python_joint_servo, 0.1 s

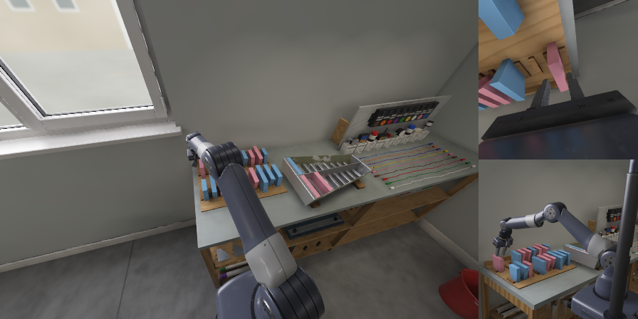R joints -15 67 38 -7 54 -162, 766 167 134, 39 0 -92, 0 100 0, 35. Torso joints 576. Base. Camera 24 132 760, 73 -20 -65, -26 -97 0
arm.servo_j([-0.262, 1.161, 0.659, -0.123, 0.939, -2.830])
arm.gripper.move(0.035)
torso.move(0.576)
base.move(0.000, 0.000, 0.000)

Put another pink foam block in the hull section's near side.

arm.servo_j([-0.262, 1.167, 0.673, -0.125, 0.921, -2.827])
